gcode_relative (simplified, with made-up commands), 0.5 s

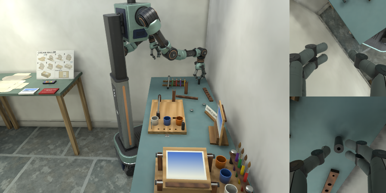R 559 -185 59, 0 0 -100, 100 -4 0, 26, tips 0 -22 146, 12 21 147, -12 21 147. L 340 205 193, 18 -14 -97, -93 -35 -12, 37, tips 0 28 145, 12 -26 147, -12 -26 147. Base. Camera -481 -1449 767, 33 81 -48, 91 -40 -6

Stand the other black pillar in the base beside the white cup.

T1 G91 G1 X-0.4 Y0.2 Z-8.7 A0.0 B0.0 C0.0 S25.9
T2 G91 G1 X0.0 Y0.0 Z0.0 A0.0 B0.0 C0.0 S36.4
